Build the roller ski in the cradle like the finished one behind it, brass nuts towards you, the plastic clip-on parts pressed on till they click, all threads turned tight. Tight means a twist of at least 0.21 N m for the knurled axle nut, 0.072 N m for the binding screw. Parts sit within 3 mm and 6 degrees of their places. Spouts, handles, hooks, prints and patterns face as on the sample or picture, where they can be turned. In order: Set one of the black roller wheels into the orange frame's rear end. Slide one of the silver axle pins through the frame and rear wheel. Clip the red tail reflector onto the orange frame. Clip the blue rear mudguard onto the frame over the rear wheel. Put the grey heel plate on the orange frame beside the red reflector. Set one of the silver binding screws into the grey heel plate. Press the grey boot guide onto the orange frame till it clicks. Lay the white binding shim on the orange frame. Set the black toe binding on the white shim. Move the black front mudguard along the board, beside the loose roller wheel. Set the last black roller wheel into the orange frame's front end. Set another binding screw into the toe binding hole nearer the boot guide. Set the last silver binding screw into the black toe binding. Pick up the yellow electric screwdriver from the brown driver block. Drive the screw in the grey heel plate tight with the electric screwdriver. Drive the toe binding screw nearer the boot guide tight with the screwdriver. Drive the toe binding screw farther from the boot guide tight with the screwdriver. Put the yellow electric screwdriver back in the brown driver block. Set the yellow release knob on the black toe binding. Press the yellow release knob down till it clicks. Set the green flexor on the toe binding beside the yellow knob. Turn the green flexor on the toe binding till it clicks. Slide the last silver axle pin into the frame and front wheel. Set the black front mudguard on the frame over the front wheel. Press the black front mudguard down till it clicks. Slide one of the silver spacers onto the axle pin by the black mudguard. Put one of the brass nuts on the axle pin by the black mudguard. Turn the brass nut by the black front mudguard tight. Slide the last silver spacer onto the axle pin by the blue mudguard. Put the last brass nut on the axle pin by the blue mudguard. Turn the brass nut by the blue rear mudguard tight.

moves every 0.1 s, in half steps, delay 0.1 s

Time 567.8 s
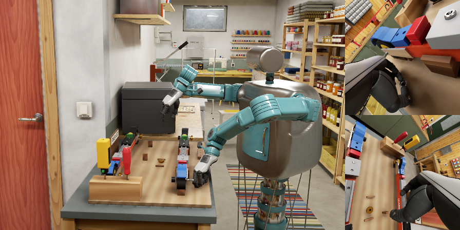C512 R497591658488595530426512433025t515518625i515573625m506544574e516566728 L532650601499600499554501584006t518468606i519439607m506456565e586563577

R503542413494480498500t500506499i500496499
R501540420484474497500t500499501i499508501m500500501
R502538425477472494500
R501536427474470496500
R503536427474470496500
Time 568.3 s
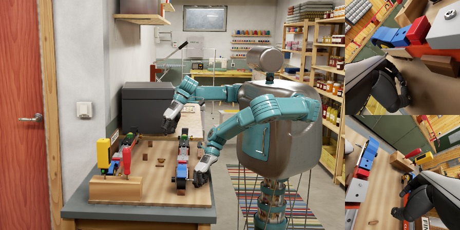C512 R499602635485596524439510421020t515522624i515570625m506544574e519572713 L532650601499600499554501584006t518468606i519439607m506456565e586563577

R503536427474470496500e505536491
R501536427474470496500e507534485
R501536427475470494500
R499536426475470494500
R499536426474470496500
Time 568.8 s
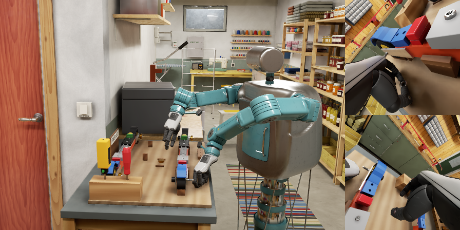C512 R500611614486599498463493408021t515521625i515572625m506544574e521581708 L532650601499600499554501584006t518468606i519439607m506456565e587563577

R501536427472472495500
R501536427474472496500
R498538428476472496500
R499540439478476495500e535512446
R499540453484482497500e534502454
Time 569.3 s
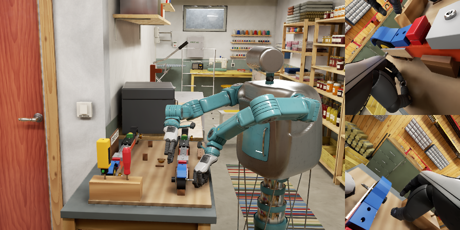C512 R500620594494596474487473404021t515521625i515572625m506544574e528589697 L532650601499600499554501584006t518468606i519439607m506456565e587563577

R497530476489490501500e518504470
R499520491e508506490
R498512499e501504498
R498506499e499498497
Re500498500
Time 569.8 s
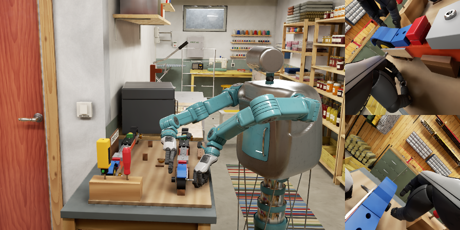C512 R501627587498594466495465406021t515521625i515572625m506544574e533590690 L532650601499600499554501584006t518468606i519439607m506456565e587563577

hold
hold
hold
R503506499
R506510500
R509518499501500498500e496504507
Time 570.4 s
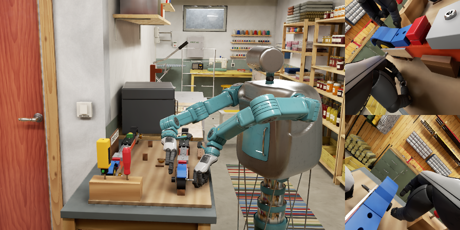C512 R501628587498594466495466406021t515521625i515572625m506544574e533590690 L532650601499600499554501584006t518468606i519439607m506456565e587563577

R511526497e496502505
R509530499e499504504
R504528499e502506501
R500522500e503504499
R500514500
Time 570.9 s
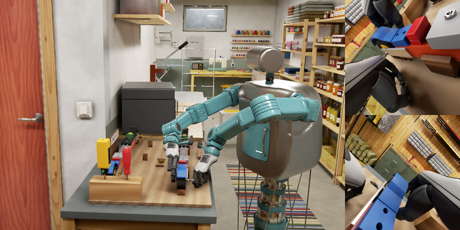C512 R503634587498594466495466406021t515521625i515572625m506544574e532591691 L532650601499600499554501584006t518468606i519439607m506456565e587563576

R498506499
hold
hold
Rt500504500i500498500
Rt500507500i500496500
hold
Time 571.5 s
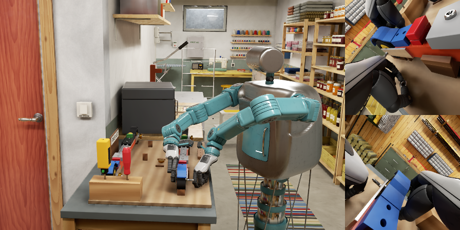C512 R503635587498594466495466406019t515523625i515571625m506544574e532592691 L532650601499600499554501584006t518468606i519439607m506456565e587563576

Rt500506500i500496500
Rt500505500i500496500
Rt500504500i500496500
Rt500504500i500496500
Rt500500499i500496500
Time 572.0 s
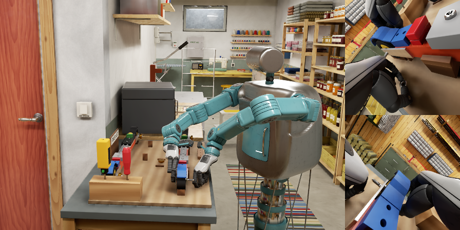C512 R503635587498594466495466406009t515531625i515566625m506544574e533592691 L532650601499600499554501584006t518468606i519439607m506456565e587563576

Rt500501499i500499500
Rt501509497i501493498m500500499
Rt501517495i502486495m500500497
Rt502522493i503481493
Rm500500497
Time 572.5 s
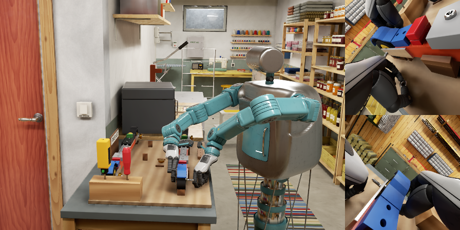C512 R503635587498594466495466406006t515532624i516564625m506544572e532592691 L532650601499600499554501584006t518468606i519439607m506456565e587563576

Rm500500497
Rm500500497
Rm500500497
Rm500500497 Lt499499499i500504499
hold
Rm500500497
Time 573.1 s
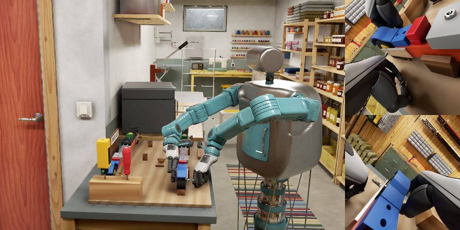C512 R503635587498594466495466406006t515533624i516563625m506544567e532592691 L532650601499600499554501584006t517468606i518439607m506456565e587563576

hold
R501500498m500500497
hold
R499500497
Rm500501499
hold
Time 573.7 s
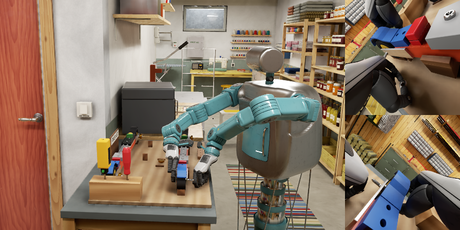C512 R503635587498594466495466406006t515533624i516563625m506544563e533592691 L532650601499600499555501584007t517469606i518439607m506456565e586563577

hold
R501502498
R503502497
hold
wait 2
L502500501
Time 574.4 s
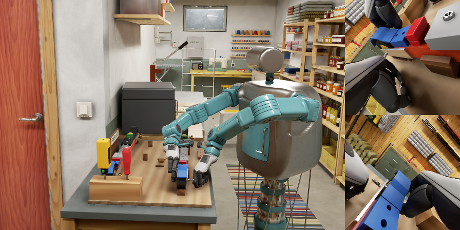C512 R503635587498594466494466406006t515533624i516563625m506545563e533592691 L532650601499600499555501584007t517469606i518439607m506456565e586563577

L502490501
L503474499502498501500
L501460496504496506500e516470489
L501464492508494513500
L501478490512490521500
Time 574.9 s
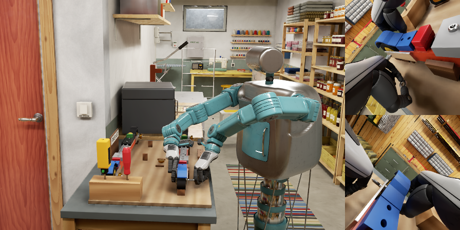C512 R503635587499594466495466406006t515533624i516563625m506545563e532592691 L532645601498600501553500585007t517469606i518439607m506456565e588560575

L502490488517486526500
L502494488518484529500e542536455
L501496485517482531500
L501498484517482531500e542544463
L501498485519484532500e545546464
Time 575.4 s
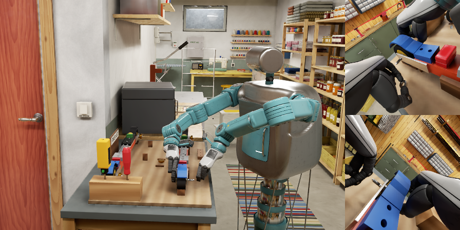C512 R503635587499594466494466406006t515533624i516563625m506545563e532592691 L532642598474596512542500591007t517469606i518439607m506456565e597564566

L502500486520484530500e546554469
L502500486518484529500e544556474
L501498485517484531500e545556479
L500500487517484531500e546560481
L502500488517484531500e546564488
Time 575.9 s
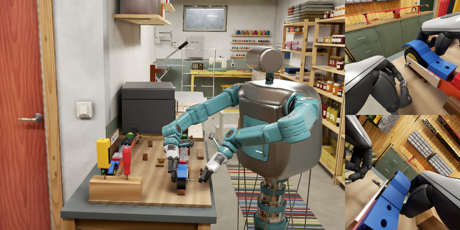C512 R503635587499594466495466406006t515533624i516563625m506545563e533592691 L531640595447582521529494595007t517469606i518439607m506456565e609577558

L502500488517484531500e547566492
L500500487519484532500e545564498
L500500487519484532500e544562502
L500500487517482531500e538558506
L499500489517482531500e538562512
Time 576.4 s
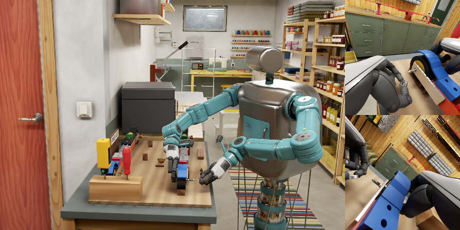C512 R503635587499594466494466406006t515533624i516563625m506545563e533592691 L530639592424560524518484597007t517469606i518439607m506456565e621594557

L499500491517484531500e545580523
L499502489517484531500e553594536
L499502489517484531500e555600550
L499500489519482532500e553598562
Rt504520493 L499502489519482532500e547594574
